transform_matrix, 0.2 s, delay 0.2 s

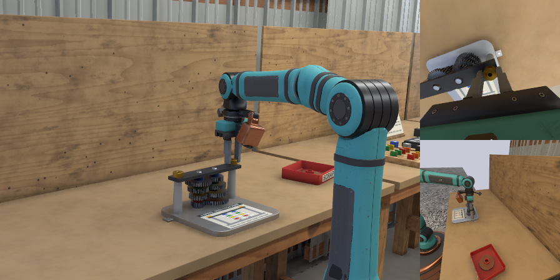R 578 -202 140, 0 0 -100, -15 -99 0, 29. Camera -459 1051 525, 66 -73 -20, -74 -67 3
matrix: 0.989 -0.146 0.001 0.578 -0.146 -0.989 -0.001 -0.202 0.001 0.001 -1.000 0.140; gripper: 0.029

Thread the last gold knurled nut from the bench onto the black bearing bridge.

matrix: 0.990 -0.144 0.000 0.577 -0.144 -0.990 -0.002 -0.202 0.000 0.002 -1.000 0.141; gripper: 0.044
